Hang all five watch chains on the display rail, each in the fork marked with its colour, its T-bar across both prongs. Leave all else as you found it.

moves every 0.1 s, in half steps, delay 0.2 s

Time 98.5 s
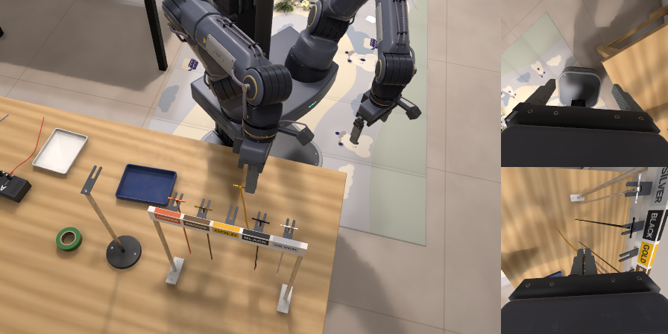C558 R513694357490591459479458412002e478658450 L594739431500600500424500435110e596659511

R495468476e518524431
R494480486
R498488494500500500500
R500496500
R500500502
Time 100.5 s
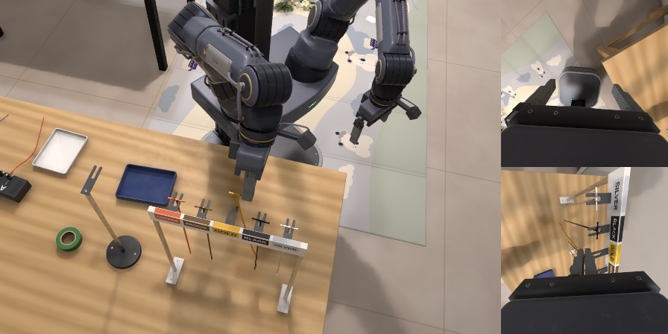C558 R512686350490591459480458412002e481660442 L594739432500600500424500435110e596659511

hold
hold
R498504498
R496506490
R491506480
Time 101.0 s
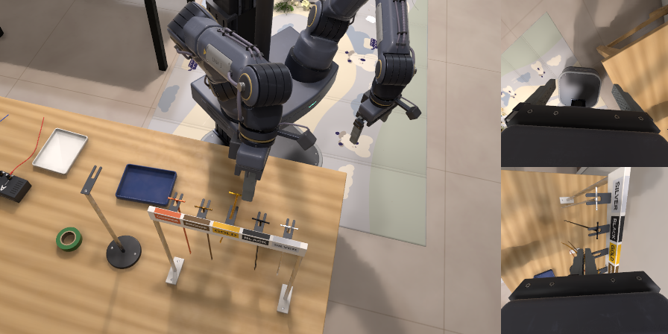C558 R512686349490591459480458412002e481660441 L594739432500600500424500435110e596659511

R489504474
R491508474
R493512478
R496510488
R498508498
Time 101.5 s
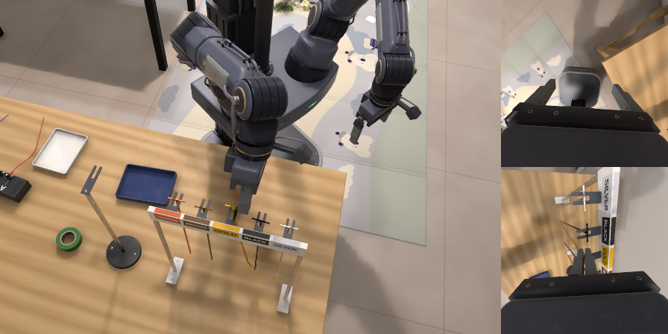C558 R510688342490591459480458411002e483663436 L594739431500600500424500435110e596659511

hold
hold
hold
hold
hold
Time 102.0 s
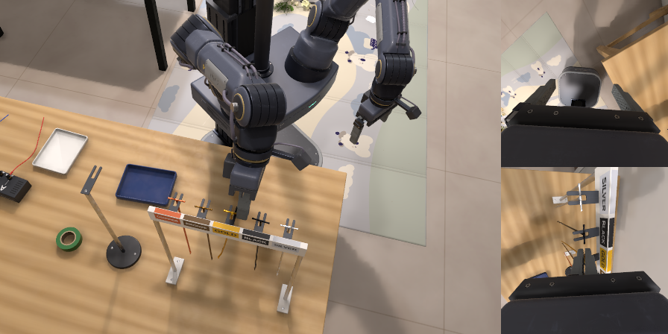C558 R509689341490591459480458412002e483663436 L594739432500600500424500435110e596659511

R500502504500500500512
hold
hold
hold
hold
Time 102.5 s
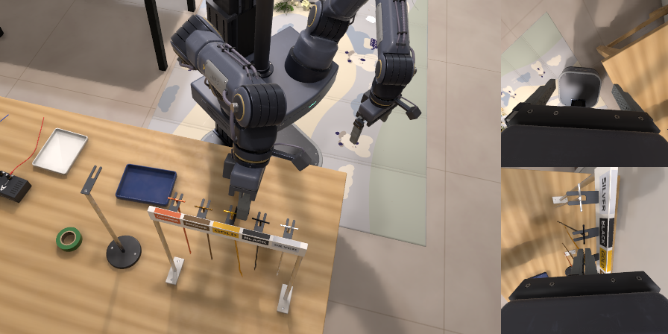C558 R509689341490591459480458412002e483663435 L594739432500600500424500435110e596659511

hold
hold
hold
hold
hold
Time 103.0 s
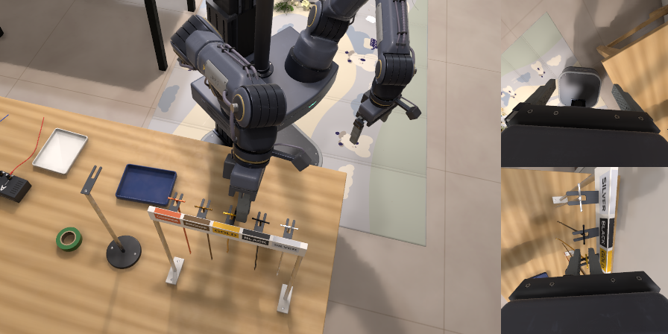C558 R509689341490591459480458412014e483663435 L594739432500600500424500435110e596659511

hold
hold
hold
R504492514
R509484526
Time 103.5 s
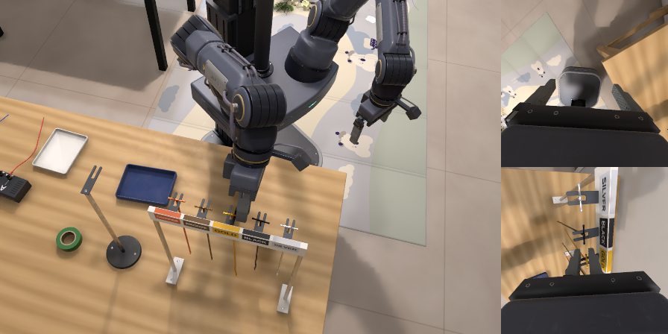C558 R509689341490591459480458412014e483663435 L594739432500600500424500435110e596659511

R515478552
R522480577498500500540
R527484595498500500540
R527490597500500498540
R523496591502500498540
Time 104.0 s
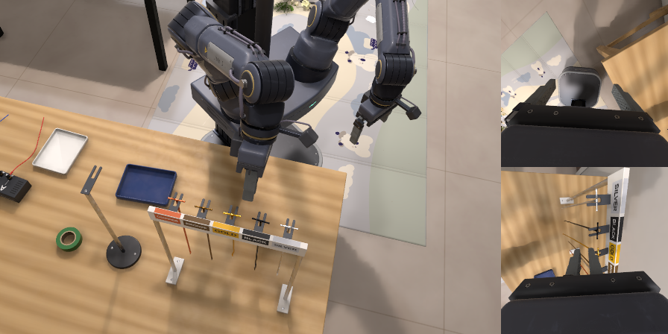C558 R514684356490590458480457412018e480659446 L594739432500600500424500435110e596659511

R520498583502500500540
R514500558502500500540
R509502534500500500540
R502502516500500500534
hold
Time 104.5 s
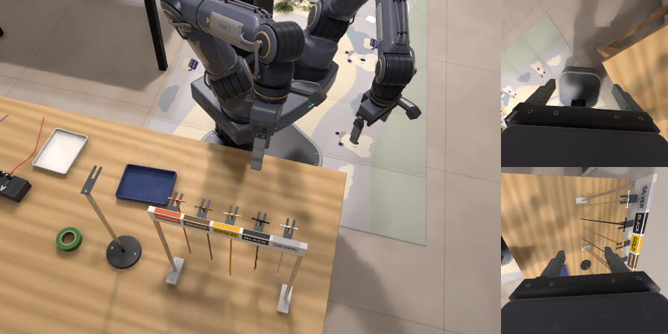C558 R518683373490590458480457412097e476656458 L594739432500600500424500435110e596660511

R500500504
hold
hold
hold
hold
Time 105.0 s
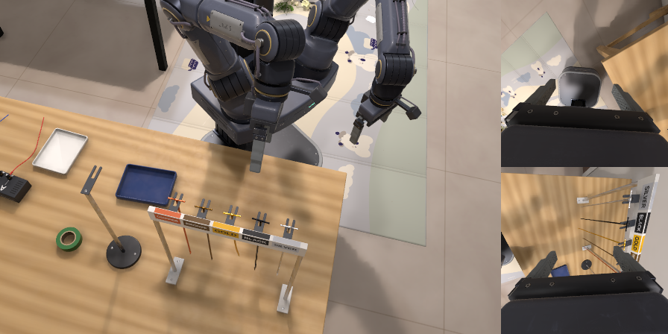C558 R518683373490590459480457412110e476656458 L594739432500600500424500435110e596659511

hold
hold
hold
hold
hold
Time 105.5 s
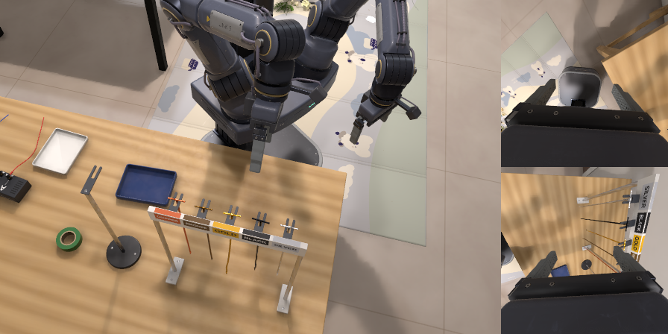C558 R518683373490591459480457412110e476656458 L594739432500600500424500435110e596659511

hold
hold
hold
hold
hold
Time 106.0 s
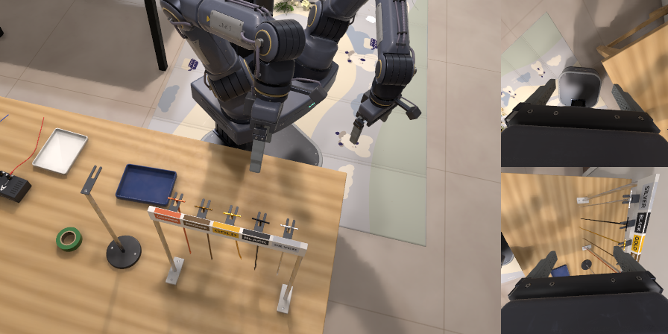C558 R518683373490591459480457412110e476656458 L594739432500600500424500435110e596659511

hold
hold
hold
hold
hold
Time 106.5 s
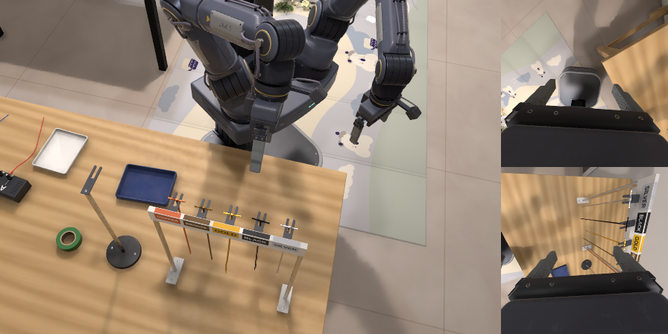C558 R518683373490591459480457412110e476656458 L594739432500600500424500435110e596659511

hold
hold
hold
hold
hold
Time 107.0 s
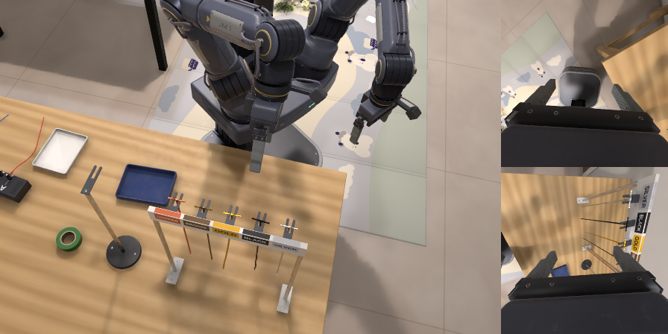C558 R518683373490591459480457412110e476656458 L594739432500600500424500435110e596659511

done
